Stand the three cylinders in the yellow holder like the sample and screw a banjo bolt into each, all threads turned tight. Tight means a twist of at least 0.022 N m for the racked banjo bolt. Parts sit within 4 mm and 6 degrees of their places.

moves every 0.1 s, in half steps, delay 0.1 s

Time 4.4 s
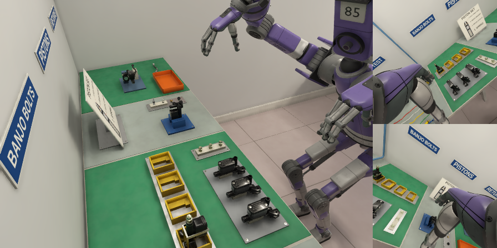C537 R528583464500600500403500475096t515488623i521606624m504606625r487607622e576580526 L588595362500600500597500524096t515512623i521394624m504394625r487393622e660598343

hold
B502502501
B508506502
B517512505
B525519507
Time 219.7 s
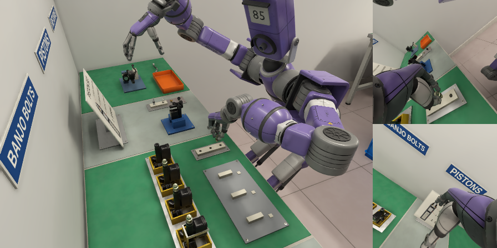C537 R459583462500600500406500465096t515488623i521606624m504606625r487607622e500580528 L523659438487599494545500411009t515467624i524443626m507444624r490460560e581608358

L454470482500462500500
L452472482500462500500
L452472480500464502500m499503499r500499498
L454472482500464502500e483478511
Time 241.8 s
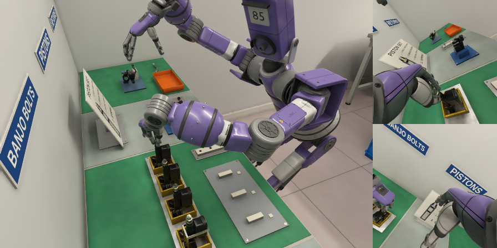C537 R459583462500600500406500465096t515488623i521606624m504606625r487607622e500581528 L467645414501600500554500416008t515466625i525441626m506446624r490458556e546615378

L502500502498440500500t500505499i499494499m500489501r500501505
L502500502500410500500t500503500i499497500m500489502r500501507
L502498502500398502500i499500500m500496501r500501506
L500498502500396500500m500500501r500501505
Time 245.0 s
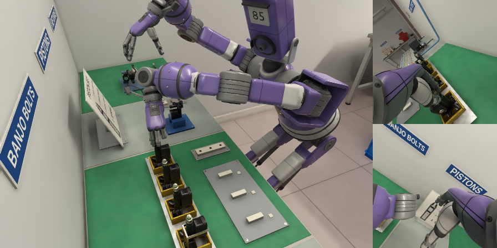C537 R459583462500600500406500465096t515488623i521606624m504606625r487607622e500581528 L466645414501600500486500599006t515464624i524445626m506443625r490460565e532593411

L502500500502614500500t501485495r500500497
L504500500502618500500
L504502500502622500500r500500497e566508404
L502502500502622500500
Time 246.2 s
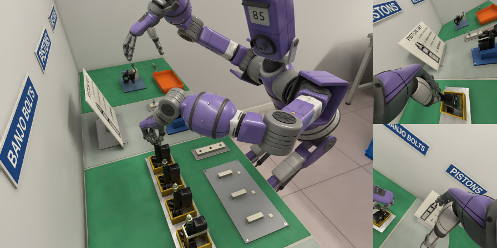C537 R459583462500600500406500465096t515488623i521606624m504606625r487607622e500580528 L467644414500600499579499438004t515463624i524445626m506442625r490458557e553608373

L502502502502542500500
hold
L500500498
hold
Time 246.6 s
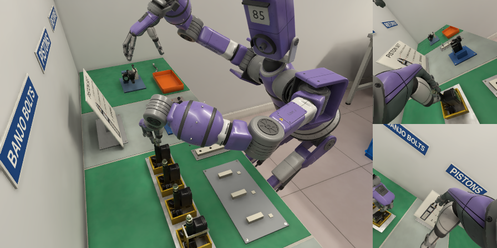C537 R459583462500600500406500465096t515488623i521606624m504606625r487607622e500580528 L467645414500600501550501413004t515463624i524446626m506442625r490457556e546614378

hold
Lt500493498i499504499m500504499
L500500500500496500500t501500500i500501500m500501500
L500500500500494500500t500501500i500499500m500499500
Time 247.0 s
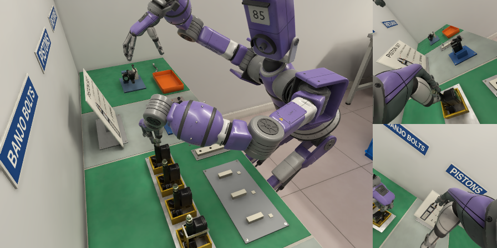C537 R459583462500600500406500465096t515488623i521606624m504606625r487607622e500580528 L467645414500600500551500414005t515463624i525445626m506441626r490457556e546614378

L500500498500494500500t500502500i500499500m500498500
L500500500500494500500i499498499m500498499
L500500500500486500500t500503500i499497500m500497500
L500500500498454498500t500506500i500490499m500493500r500501504
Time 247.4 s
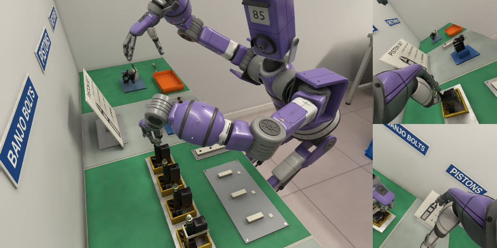C537 R459583462500600500406500465096t515488623i521606624m504606625r487607622e500580528 L467645414500600501554500416009t515465624i525443626m506439626r490457556e547614377

L500500500498420498500i500490499m500492500r500502506e543476464
L502500502500404500500i499493499m500497500r500502508
L502500504500400502500i499499500m500501500
L500500504500398500500m500503500r500500504
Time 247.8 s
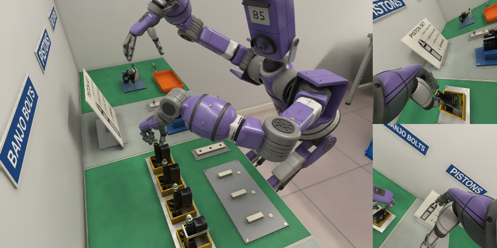C537 R459583462500600500406500465096t515488623i521606624m504606625r487607622e500580528 L467645414501600500592499461023t515471624i524433625m506433625r490459563e553610372

Re500500498 L498500502500394500500i500502500r500500502e480484520
L496500502500388500500
L496500502500382500500i500501500
L498498502498380500500e438468575
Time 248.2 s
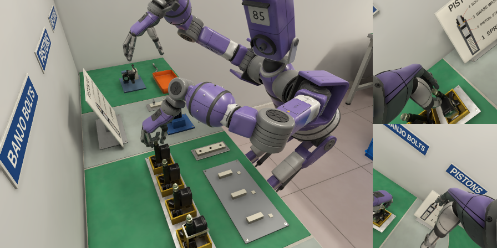C537 R459583461500600500406500465096t515488623i521606624m504606625r487607622e500581528 L467645414501600501592499538021t515471624i524435625m506435625r490460566e550605375

L498498502498378500500e435468590
L498500502498378498500e434474604
L500502502498378496500e441468617
L500502502498382498500e450472623
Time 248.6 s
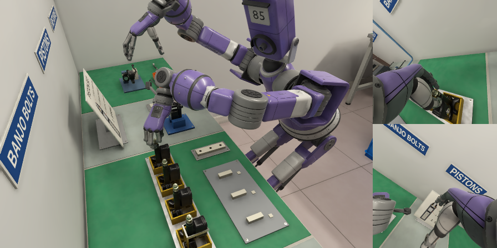C537 R459584462500600500406500465096t515488623i521606624m504606625r487607622e500580528 L466645414501600501530499595021t515471624i524435625m506435625r490460566e538600392

L500496502498408500500e464486601
L500498502500434500500
L500500500500446498500e480522568
L502504500500448498500
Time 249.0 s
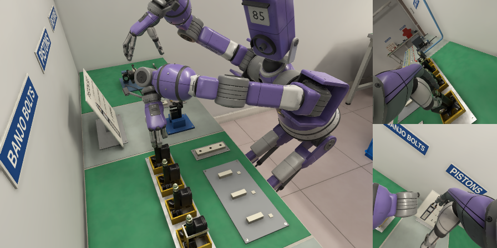C537 R459583462500600500406500465096t515488623i521606624m504606625r487607622e500581528 L466645414501600501467500595021t515471624i524435625m506435625r490460566e530597413

L500500502498460500500
hold
L498498500500496500500
hold
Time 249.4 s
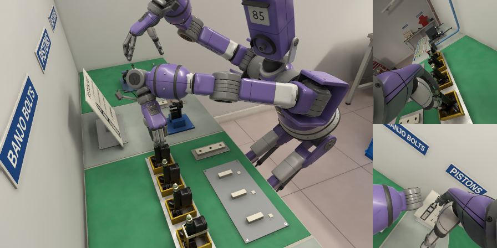C537 R459583462500600500406500465096t515488623i521606624m504606625r487607622e500580528 L466645415501600500447500585021t515471624i524435625m506435625r490460566e527601426

hold
hold
L500500500500502500500t500495500i500504500m500505500
L500500500500506500500
L500500500500506500500t500495500i500504500m500505500
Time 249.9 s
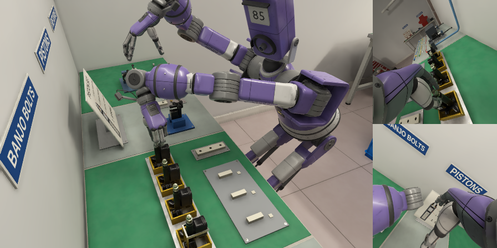C537 R459583462500600500406500465096t515488623i521606624m504606625r487607622e500580528 L466645414501600500447500585019t515470624i524436625m506436625r490460566e526601427

L502500500500506500500t500495500i500505500m500505500
L500500500500506500500t500496500m500505500
L500500500500512500500t499500500i500505500m500505500
L500502500500536500500t500498499i500501499m500501499e515480443
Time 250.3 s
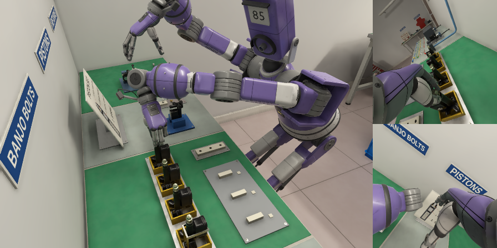C537 R459583462500600500406500465096t515488623i521606624m504606625r487607622e500580528 L466645414501600500450501587009t515465625i524441625m506442626r490460566e527599424

L500500500502560500500t500492498i499503499m500503498
L500500500502572502500t501486495i499504498m499504497r500500497
L502500500502588500500t502483494i499507498m499506497
L502500500502608500500t502485495r500500497
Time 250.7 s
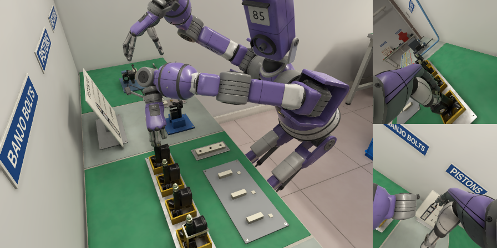C537 R459583461500600500407500465096t515488623i521606624m504606625r487607622e500580528 L466645414501600500486500599007t515464624i524442625m506444625r490460565e532593411

L502500500502618500500r500500497
L504500500502618500500i498509497e566494400
L504500498502620500500t501488496m500503499r500500497
L502500498502620500500e561524417
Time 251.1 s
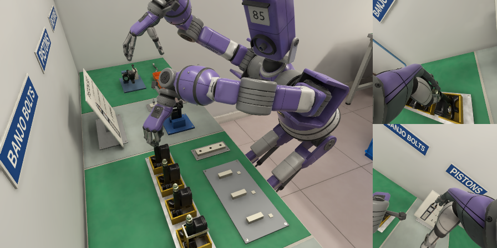C537 R459583462500600500407500465096t515488623i521606624m504606625r487607622e500580528 L467645414501600500565499576004t515462624i525441626m506446624r490459561e544589389

L500500498502614500500r500499497
L500500498502608500500
L500500498504598500500e525542464
L500502496504596500500r500499498
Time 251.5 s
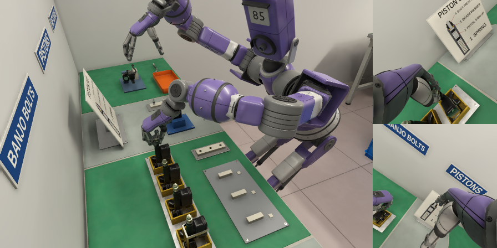C537 R459583461500600500406500465096t515488623i521606624m504606625r487607622e500581528 L467645414501600499600499503004t515462624i525442626m506446624r490459558e555596374

Re500500500 L498500498502594502500e487560493
L498500498500598500500e463580513
L498502496500604500500e445574537
L500502498502582500500
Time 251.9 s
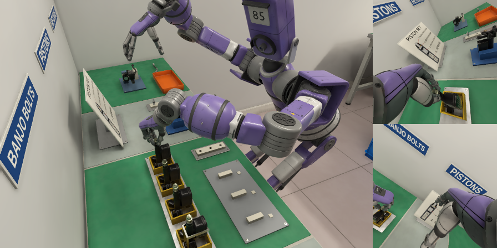C537 R459583461500600500407500465096t515488623i521606624m504606625r487607622e500580528 L467645414501600500578499437004t515462624i525442626m506446624r490458556e552609373

L500500502502540500500i497510496m501502499r499499500
hold
hold
L500502500498500500500
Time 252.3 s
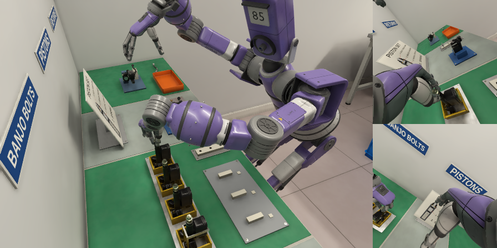C537 R459583462500600500406500465096t515488623i521606624m504606625r487607622e500581527 L467645414501600501550501413004t515462624i524442625m506446624r489457556e546614378

hold
L502500500500498500500t501494498i499505498m500501500
L502500500500496500500t500499500i500500501m500500501
L500502498498494500500t500501500i500499500m500499500
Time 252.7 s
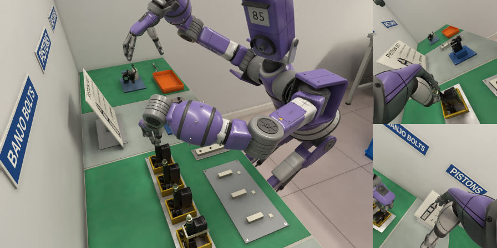C537 R459583462500600500406500465096t515488623i521606624m504606625r487607622e500581527 L467645414501600501550500414004t515463624i524442625m506446624r489457556e546614378

L500502500498494500500t500501500i500498500m500498500
L500502500500494500500t500502499i500498499m500497499
L500500500500494500500t500502499i500497499m500496500
L500500500500472500500t500506500i499494500m500491501r500502504
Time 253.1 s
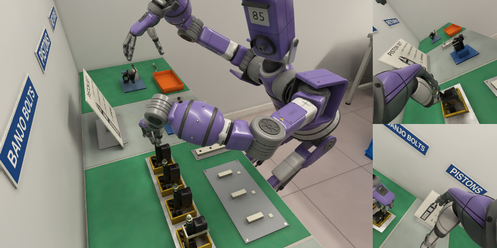C537 R459583462500600500406500465096t515488623i521606624m504606625r487607622e500581527 L467645414500600500554500416008t515465624i524439626m506445624r489457556e547614377

L500500502500436500500m500490502r501503506
L502500502500410500500i500498501r501503507
L502498502500402500500i500501500m500498501r500501506
L500498502500400500500r500500504e514462495
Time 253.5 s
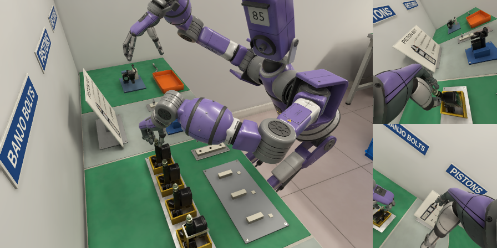C537 R459583461500600500406500465096t515488623i521606624m504606625r487607622e500581527 L467645414501600500583499444021t515470624i524434626m506434625r490460561e553612372

L498500504500394500500e491474513
L498500504500390500500t500501500m500501500r500500501
L498500502500384500500r500500501
L498498502498382500500e445466565
